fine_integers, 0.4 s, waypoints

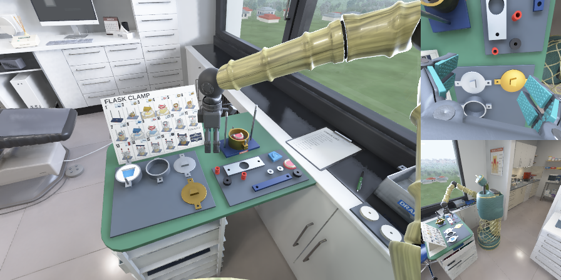R 683 -64 187, 1 -1 -100, -99 10 -1, 107. Base. Head -5 40. Camera 135 -8 656, 76 -7 -64, -9 -100 0
68284,-6435,18715,-21055,23305,-155,10743,0,0,0,-907,7002

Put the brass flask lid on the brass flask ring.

58519,2386,9353,-24428,19640,-72,10741,7,1,-1,-927,6997
